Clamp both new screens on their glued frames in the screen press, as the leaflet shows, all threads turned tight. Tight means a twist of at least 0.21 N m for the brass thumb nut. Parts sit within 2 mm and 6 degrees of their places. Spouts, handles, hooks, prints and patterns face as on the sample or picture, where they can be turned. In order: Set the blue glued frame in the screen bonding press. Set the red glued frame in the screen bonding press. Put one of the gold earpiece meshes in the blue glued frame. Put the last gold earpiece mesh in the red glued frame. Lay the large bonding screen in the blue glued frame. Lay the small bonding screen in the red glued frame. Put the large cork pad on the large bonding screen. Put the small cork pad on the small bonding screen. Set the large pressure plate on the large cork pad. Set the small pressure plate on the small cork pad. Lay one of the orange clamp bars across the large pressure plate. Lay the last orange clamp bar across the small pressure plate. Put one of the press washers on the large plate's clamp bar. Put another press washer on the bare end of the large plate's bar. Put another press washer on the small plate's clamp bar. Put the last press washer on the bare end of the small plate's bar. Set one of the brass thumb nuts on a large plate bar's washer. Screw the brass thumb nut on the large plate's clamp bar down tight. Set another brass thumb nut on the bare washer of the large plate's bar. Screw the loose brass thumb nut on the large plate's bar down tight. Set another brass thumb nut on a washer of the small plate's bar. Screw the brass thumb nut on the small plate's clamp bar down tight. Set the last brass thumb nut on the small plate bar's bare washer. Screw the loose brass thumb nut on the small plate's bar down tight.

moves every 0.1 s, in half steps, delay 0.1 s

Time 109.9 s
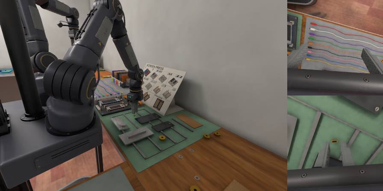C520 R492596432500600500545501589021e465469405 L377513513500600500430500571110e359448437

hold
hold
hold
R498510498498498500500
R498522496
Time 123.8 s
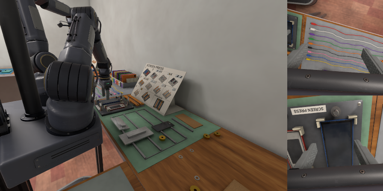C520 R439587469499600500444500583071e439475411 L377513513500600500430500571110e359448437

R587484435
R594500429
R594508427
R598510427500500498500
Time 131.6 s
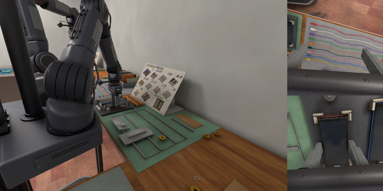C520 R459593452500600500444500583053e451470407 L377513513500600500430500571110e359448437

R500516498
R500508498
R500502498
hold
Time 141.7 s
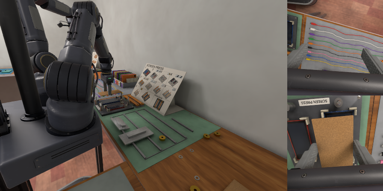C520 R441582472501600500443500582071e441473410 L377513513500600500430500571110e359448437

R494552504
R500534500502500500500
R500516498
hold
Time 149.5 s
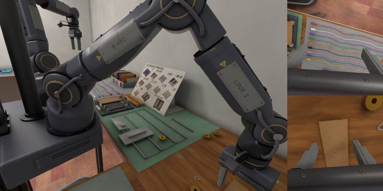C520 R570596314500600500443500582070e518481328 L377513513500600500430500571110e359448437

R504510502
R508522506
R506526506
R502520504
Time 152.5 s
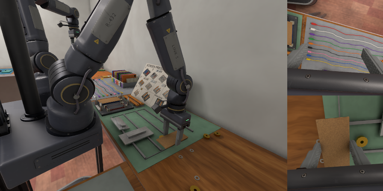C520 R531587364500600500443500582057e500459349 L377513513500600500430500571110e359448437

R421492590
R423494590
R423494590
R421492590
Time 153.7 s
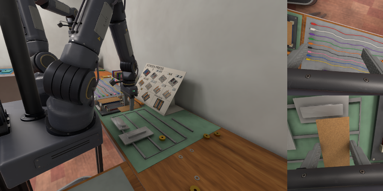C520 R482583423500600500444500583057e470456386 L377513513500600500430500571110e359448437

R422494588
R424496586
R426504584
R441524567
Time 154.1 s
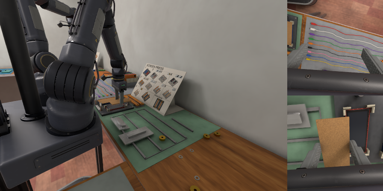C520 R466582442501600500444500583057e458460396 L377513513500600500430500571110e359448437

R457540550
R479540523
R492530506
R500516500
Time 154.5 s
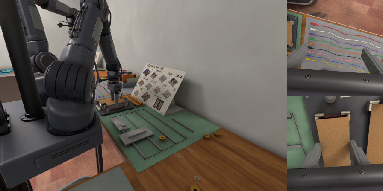C520 R458590452500600500444500583057e452467405 L377513513500600500430500571110e359448437

hold
R502500498500500500500
hold
hold
R500508496
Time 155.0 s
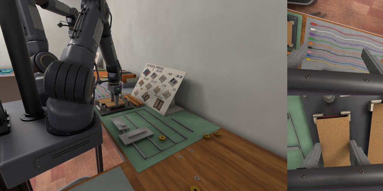C520 R458592452500600500444500583057e452469407 L377513513500600500430500571110e359448437

R500520494
R500524496
R500518498
R500508498
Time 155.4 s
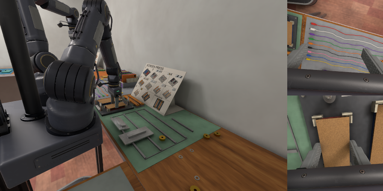C520 R458596451500600500444500583057e452471408 L377513513500600500430500571110e359448437

hold
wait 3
R502500496
hold
hold
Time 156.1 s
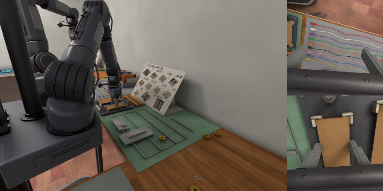C520 R458596451500600500444500583057e452472409 L377513513500600500430500571110e359448437

hold
R502498496500500500510
R502498496500500500508
hold
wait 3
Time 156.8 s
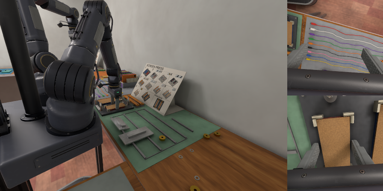C520 R458596451500600500444500583065e452472409 L377513513500600500430500571110e359448437

hold
hold
R500488498
R500474496500500500472
R505452486
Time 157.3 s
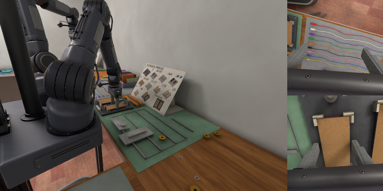C520 R458595451500600500444500583065e452471409 L377513513500600500430500571110e359448437

R513438471
R523444449
R534464424
R543486408
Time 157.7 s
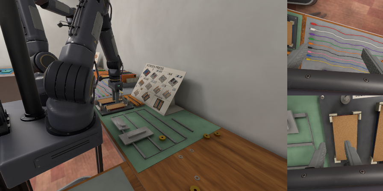C520 R462584443500600500444500583037e454462400 L377513513500600500430500571110e359448437

R549500397
R549508393
R549508393
R547508395
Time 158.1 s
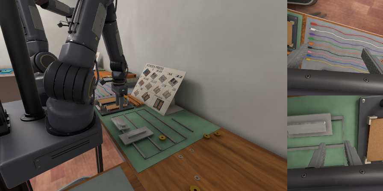C520 R472584422500600500444500583037e462456389 L377513513500600500430500571110e359448437

R545508400
R543508406
R543508408
R541508410
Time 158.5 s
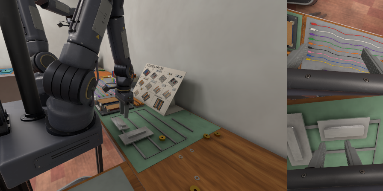C520 R481586401500600500444500583037e471453380 L377513513500600500430500571110e359448437

R538508416
R536512420
R532514428
R521516451
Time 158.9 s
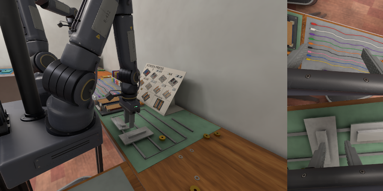C520 R489588384500600500444500583037e480453371 L377513513500600500430500571110e359448437

R513516471
R503510488
hold
R500500498
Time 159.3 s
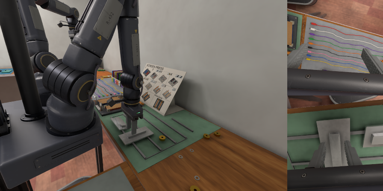C520 R492591378500600500444500583037e486455370 L377513513500600500430500571110e359448437

hold
hold
R502506500
R504514502
R506524502
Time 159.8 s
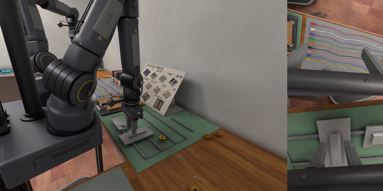C520 R492592379500600500444500583037e486455371 L377513513500600500430500571110e359448437

R506528504
R504522502
R502514498
R500506496
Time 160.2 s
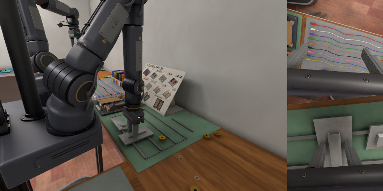C520 R493597379500600500444500583037e491460376 L377513513500600500430500571110e359448437

R500502498
hold
R500500498500500500482
hold
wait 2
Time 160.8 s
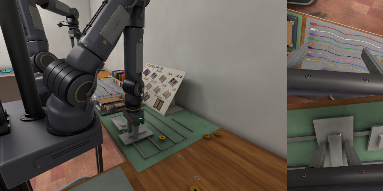C520 R493598379500600500444500583037e492461377 L377513513500600500430500571110e359448437

hold
hold
hold
R498498498500500500494
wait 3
R500486500
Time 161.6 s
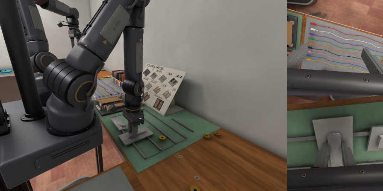C520 R493598379500600500444500583024e492461377 L377513513500600500430500571110e359448437

R500472502
R501452512
R503440524
R504450542
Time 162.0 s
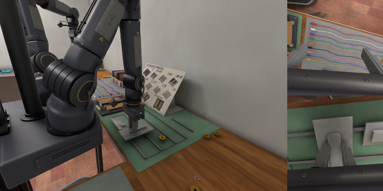C520 R493591381500600500444500583024e487456372 L377513513500600500430500571110e359448437

R501468558
R486484571
R468490580
R454490584
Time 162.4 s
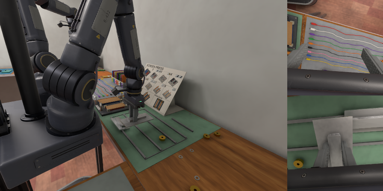C520 R492585394500600499444501583024e479452371 L377513513500600500430500571110e359448437

R445488589
R441488591
R439488595
R437488595
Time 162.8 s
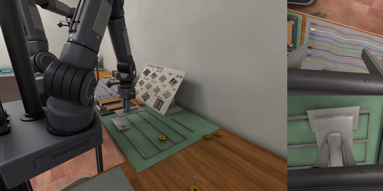C520 R480583414500600499444501583024e470453381 L377513513500600500430500571110e359448437

R433488594
R433490592
R433488594
R433488594
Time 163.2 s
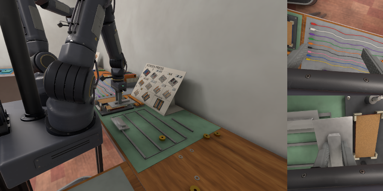C520 R466581435500600499444501583024e459457391 L377513513500600500430500571110e359448437

R433488594
R433488592
R433488592
R433494590
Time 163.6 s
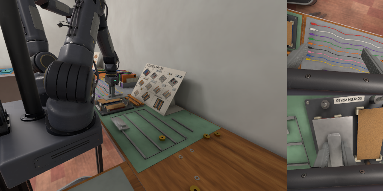C520 R452579456500600499444501583024e449463400 L377513513500600500430500571110e359448437

R442508577
R455528558
R472546537
R489544517
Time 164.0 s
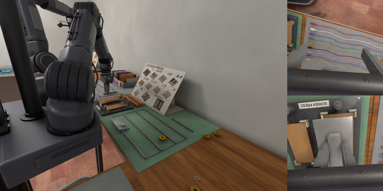C520 R440583471500600499444501583024e442473410 L377513513500600500430500571110e359448437

R498530504
R500514498
hold
hold
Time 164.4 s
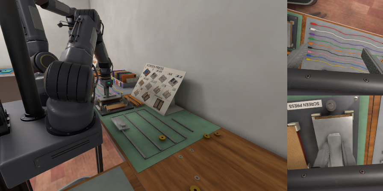C520 R439589473500600500444500583024e441479414 L377513513500600500430500571110e359448437

hold
R500506496502502500500
R500516496
R500520496
R500516498
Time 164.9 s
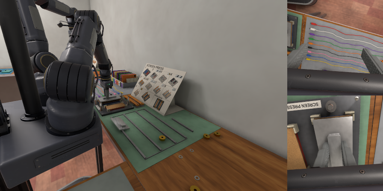C520 R439592473500600500445500583024e441479415 L377513513500600500430500571110e359448437

hold
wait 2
R500500498500500500510
R500500498500500500508
hold
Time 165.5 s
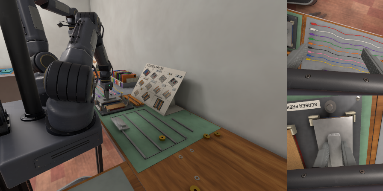C520 R439594473500600500445500583024e440481416 L377513513500600500430500571110e359448437

hold
hold
hold
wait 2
R502486496
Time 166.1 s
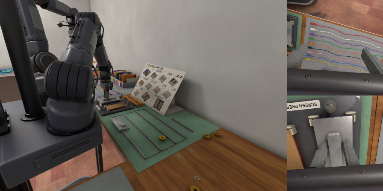C520 R439594473500600500445500583032e440481416 L377513513500600500430500571110e359448437

R504472494500498500505
R509458482500494500500
R516450467502488500500
R527458447502476502500
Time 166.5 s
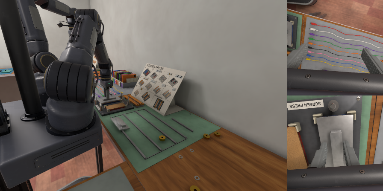C520 R440589471500600500443500582037e441477413 L377513513500600500430500571110e359448437

R540474428502462504500
R550494413504448504500
R555504405504436506500
R551508407502434506500
